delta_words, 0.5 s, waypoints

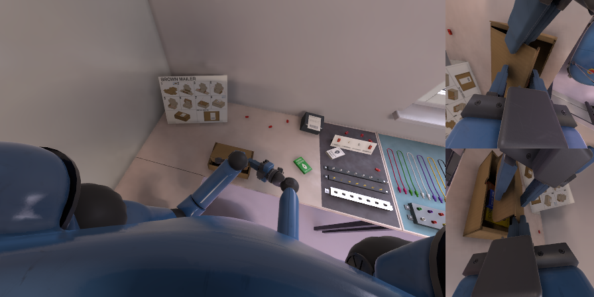R 142 732 349, -67 31 68, 6 -88 46, 4. L 79 733 348, 10 91 41, -23 42 -88, 48. Base. Camera 852, 0 86 51, 100 0 0

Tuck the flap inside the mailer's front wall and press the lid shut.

R left 1 down 12 near 5 tipaway 2 tipright 1 close 3 L left 4 down 11 near 18 tipnear 2 open 20 B500500500
